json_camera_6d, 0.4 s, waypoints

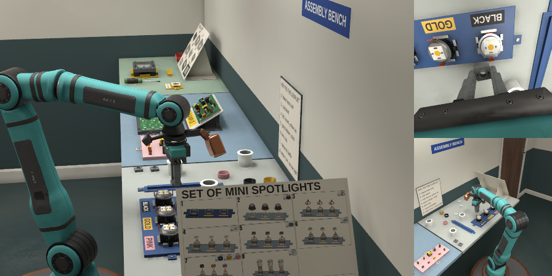R -96 130 1936, 1 95 32, -25 -31 92, 29. Base. Camera 858, -1 -95 -33
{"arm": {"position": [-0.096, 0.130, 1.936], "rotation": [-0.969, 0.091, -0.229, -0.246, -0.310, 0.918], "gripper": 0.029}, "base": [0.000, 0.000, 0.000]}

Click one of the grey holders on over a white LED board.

{"arm": {"position": [-0.139, 0.142, 1.957], "rotation": [-0.992, 0.051, -0.112, -0.123, -0.327, 0.937], "gripper": 0.021}, "base": [0.000, 0.001, 0.000]}
